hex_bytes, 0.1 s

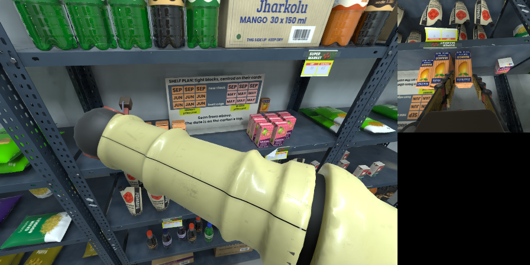R -189 306 442, -13 60 79, -99 0 -16, 45. Base. Head -10 32. Camera 397, 0 53 85, 100 0 0

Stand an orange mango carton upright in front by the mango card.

8018057F77FA8037F78B7800800800800800
